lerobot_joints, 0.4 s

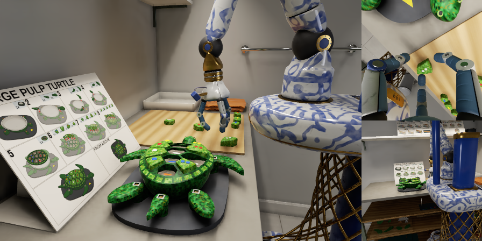R joints -21 25 -11 138 21 26 56, 328 73 894, -13 5 -99, 42 -90 -10, 54, tips 0 -35 147, 30 18 147, -30 17 147. Torso joints 591. Base. Camera 272 847 1149, 22 -93 -29, -97 -23 -1
{"j1.pos": -21.0, "j2.pos": 25.5, "j3.pos": -10.6, "j4.pos": 137.6, "j5.pos": 20.6, "j6.pos": 25.7, "j7.pos": 56.5, "grip.pos": 38, "thumb_x.pos": 0.0, "thumb_y.pos": -34.6, "thumb_z.pos": 147.0, "index_x.pos": 30.4, "index_y.pos": 17.7, "index_z.pos": 146.6, "middle_x.pos": -29.9, "middle_y.pos": 17.3, "middle_z.pos": 146.8, "t1.pos": 591.2, "forward.pos": 0.0, "left.pos": 0.0, "turn_left.pos": 0.0}

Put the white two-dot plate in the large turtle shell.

{"j1.pos": -18.0, "j2.pos": 29.7, "j3.pos": -9.0, "j4.pos": 137.7, "j5.pos": 22.8, "j6.pos": 22.1, "j7.pos": 54.1, "grip.pos": 38, "thumb_x.pos": 0.0, "thumb_y.pos": -35.2, "thumb_z.pos": 147.1, "index_x.pos": 30.5, "index_y.pos": 17.8, "index_z.pos": 146.6, "middle_x.pos": -30.4, "middle_y.pos": 17.9, "middle_z.pos": 146.5, "t1.pos": 591.3, "forward.pos": 0.0, "left.pos": 0.1, "turn_left.pos": 0.0}
